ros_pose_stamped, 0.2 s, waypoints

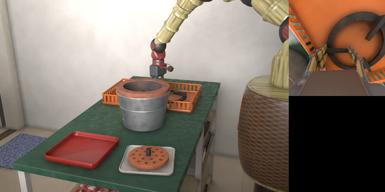R 706 -269 45, 0 1 -100, -14 -99 -1, 73. Base. Camera -41 1164 611, 47 -82 -33, -87 -50 -2
pose: {position: {x: 0.7057, y: -0.2688, z: 0.0446}, orientation: {x: -0.997, y: 0.071, z: -0.001, w: 0.006}}
gripper: {position: 0.0730}
base: {forward: 0.0000, left: 0.0000, turn_left: 0.000}

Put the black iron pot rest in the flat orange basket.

pose: {position: {x: 0.7048, y: -0.2686, z: 0.0437}, orientation: {x: -0.997, y: 0.071, z: 0.001, w: 0.003}}
gripper: {position: 0.0951}
base: {forward: 0.0003, left: 0.0000, turn_left: 0.000}
